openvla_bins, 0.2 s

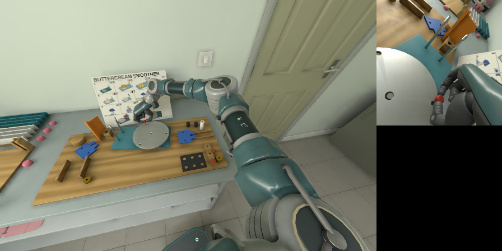R -240 -18 698, 0 70 72, -98 15 -14, 3, tips 17 33 106, 19 58 108, 6 45 64, -10 42 58, -21 42 52. Base. Head -29 46. Camera 549, 0 -69 -72

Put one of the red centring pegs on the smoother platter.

129 130 131 126 128 128 0 128 128 128 128 127 127 128 128 128 128 128 128 128 128 128 128 128 128 128 128
